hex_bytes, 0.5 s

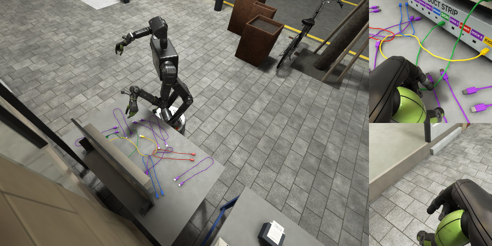R -618 1126 1635, -22 79 -57, -93 1 37, 18, tips 15 23 125, 15 69 125, 6 44 74, -10 40 66, -21 39 60. L -393 1180 868, -52 82 -25, -50 -5 86, 18, tips 15 -24 125, 15 -70 125, 6 -43 74, -10 -40 66, -21 -39 59. Base. Camera 1310, 6 82 57, 100 -8 0

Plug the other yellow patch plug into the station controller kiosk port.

7FF7FA7FC800800800CFE8008008008008008008008008008008008008008008005D836974A57F7F4BD8CFE800800800800800800800800800800800800800800800800800800
